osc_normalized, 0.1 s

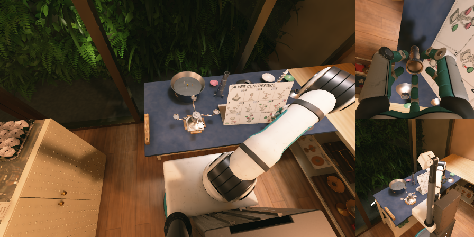R 365 -547 127, 0 0 -100, 79 -62 0, 56, tips 0 -36 147, 34 -11 146, 21 29 147, -21 29 147, -34 -11 147. Base. Camera 9 173 896, 52 -7 -85, -14 -99 0

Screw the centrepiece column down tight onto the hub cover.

[0.000, 0.000, 0.000, 0.000, 0.000, 0.000, 0.39, 0.000, 0.019, 0.000, -0.026, 0.007, 0.007, -0.013, -0.019, 0.000, 0.013, -0.019, 0.000, 0.019, 0.012, 0.000, 0.000, 0.000, 0.000]
